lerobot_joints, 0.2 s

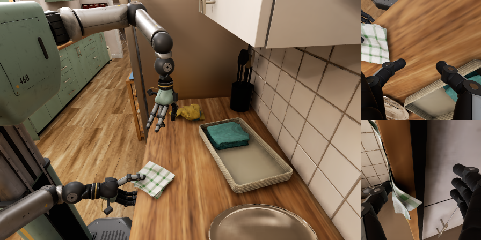R joints -4 24 -87 89 67 -6 -157, 345 -25 876, 92 25 -30, -29 -7 -96, 97, tips 0 -57 146, 23 57 147, 0 57 146, -23 57 147. L joints 96 41 -109 112 -69 2 34, 472 165 1068, -2 -11 -99, 59 80 -10, 48, tips 0 34 145, 23 -101 130, 0 -32 147, -23 -101 131. Torso joints 921. Base. Camera 524 -529 1524, 0 84 -55, 100 -3 -4
{"right_j1.pos": -3.9, "right_j2.pos": 24.1, "right_j3.pos": -86.7, "right_j4.pos": 89.3, "right_j5.pos": 67.5, "right_j6.pos": -5.8, "right_j7.pos": -156.6, "right_grip.pos": 77, "right_thumb_x.pos": 0.0, "right_thumb_y.pos": -57.0, "right_thumb_z.pos": 145.5, "right_index_x.pos": 23.0, "right_index_y.pos": 56.7, "right_index_z.pos": 147.0, "right_middle_x.pos": 0.0, "right_middle_y.pos": 57.4, "right_middle_z.pos": 146.4, "right_ring_x.pos": -23.0, "right_ring_y.pos": 57.3, "right_ring_z.pos": 146.9, "left_j1.pos": 96.0, "left_j2.pos": 40.9, "left_j3.pos": -109.2, "left_j4.pos": 111.8, "left_j5.pos": -68.7, "left_j6.pos": 1.5, "left_j7.pos": 33.8, "left_grip.pos": 38, "left_thumb_x.pos": 0.0, "left_thumb_y.pos": 34.0, "left_thumb_z.pos": 145.5, "left_index_x.pos": 23.0, "left_index_y.pos": -101.3, "left_index_z.pos": 130.5, "left_middle_x.pos": 0.0, "left_middle_y.pos": -32.1, "left_middle_z.pos": 146.8, "left_ring_x.pos": -23.0, "left_ring_y.pos": -100.5, "left_ring_z.pos": 131.1, "t1.pos": 921.5, "forward.pos": 0.0, "left.pos": 0.0, "turn_left.pos": 0.0}

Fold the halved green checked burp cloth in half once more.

{"right_j1.pos": -4.0, "right_j2.pos": 24.6, "right_j3.pos": -86.9, "right_j4.pos": 90.6, "right_j5.pos": 67.8, "right_j6.pos": -6.0, "right_j7.pos": -157.5, "right_grip.pos": 78, "right_thumb_x.pos": 0.0, "right_thumb_y.pos": -58.6, "right_thumb_z.pos": 145.4, "right_index_x.pos": 23.0, "right_index_y.pos": 57.1, "right_index_z.pos": 147.0, "right_middle_x.pos": 0.0, "right_middle_y.pos": 57.1, "right_middle_z.pos": 147.1, "right_ring_x.pos": -23.0, "right_ring_y.pos": 57.3, "right_ring_z.pos": 146.8, "left_j1.pos": 96.0, "left_j2.pos": 40.9, "left_j3.pos": -109.2, "left_j4.pos": 111.8, "left_j5.pos": -68.7, "left_j6.pos": 1.5, "left_j7.pos": 33.7, "left_grip.pos": 38, "left_thumb_x.pos": 0.0, "left_thumb_y.pos": 34.4, "left_thumb_z.pos": 145.7, "left_index_x.pos": 23.0, "left_index_y.pos": -102.5, "left_index_z.pos": 129.5, "left_middle_x.pos": 0.0, "left_middle_y.pos": -32.0, "left_middle_z.pos": 146.9, "left_ring_x.pos": -23.0, "left_ring_y.pos": -103.3, "left_ring_z.pos": 128.2, "t1.pos": 921.5, "forward.pos": 0.0, "left.pos": 0.0, "turn_left.pos": 0.0}
